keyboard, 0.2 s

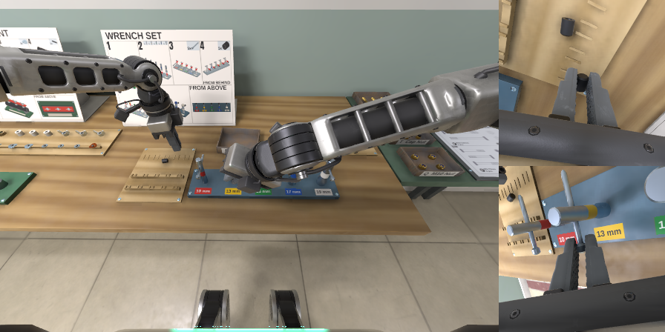R -41 345 254, -50 80 34, 85 53 -1, 9. L -221 378 401, 4 100 0, -17 1 98, 12. Base. Head 0 50. Camera 426, 0 77 64, 100 0 0

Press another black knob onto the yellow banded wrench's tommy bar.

R> x9 L> d22 r17 s11 i2 e17 l6 x12
